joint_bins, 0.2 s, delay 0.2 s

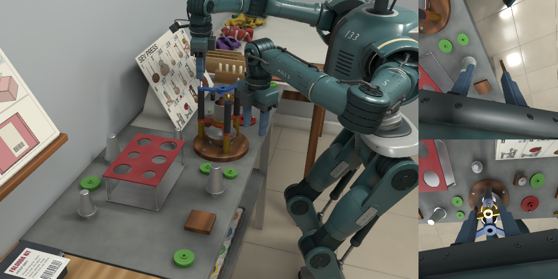R joints 99 11 -84 64 95 -101 65, 541 -40 262, 0 0 -100, -18 -98 0, 39. L joints 101 56 -90 114 99 -96 -88, 410 234 222, 0 0 -100, -57 82 0, 50. Torso joints 386. Base. Camera 598 1271 828, -5 -85 -53, -100 6 1

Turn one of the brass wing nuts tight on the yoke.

126 128 127 129 127 130 129 72 128 128 128 128 128 128 128 115 128 128 128 128
